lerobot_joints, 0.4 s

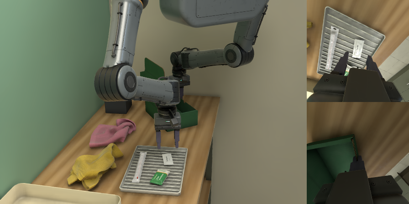R joints 7 -3 -12 73 7 -80 10, 457 -152 65, 0 0 -100, -7 -100 0, 2. L joints -35 29 -52 115 35 -68 0, 64 132 80, 0 1 -100, -40 -92 0, 56. Torso joints 714. Base. Camera -1026 727 778, 83 -41 -39, -46 -89 -3
{"right_j1.pos": 7.3, "right_j2.pos": -2.9, "right_j3.pos": -12.3, "right_j4.pos": 72.7, "right_j5.pos": 6.7, "right_j6.pos": -80.3, "right_j7.pos": 9.9, "right_grip.pos": 3, "left_j1.pos": -35.5, "left_j2.pos": 29.2, "left_j3.pos": -51.8, "left_j4.pos": 114.9, "left_j5.pos": 34.9, "left_j6.pos": -68.3, "left_j7.pos": 0.3, "left_grip.pos": 60, "t1.pos": 713.6, "forward.pos": 0.0, "left.pos": 0.0, "turn_left.pos": 0.0}

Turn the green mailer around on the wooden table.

{"right_j1.pos": -2.5, "right_j2.pos": -3.5, "right_j3.pos": -16.2, "right_j4.pos": 83.1, "right_j5.pos": 24.7, "right_j6.pos": -80.7, "right_j7.pos": 27.4, "right_grip.pos": 0, "left_j1.pos": -35.5, "left_j2.pos": 29.2, "left_j3.pos": -51.9, "left_j4.pos": 114.9, "left_j5.pos": 35.0, "left_j6.pos": -68.3, "left_j7.pos": 0.3, "left_grip.pos": 60, "t1.pos": 713.7, "forward.pos": 0.0, "left.pos": 0.0, "turn_left.pos": 0.0}
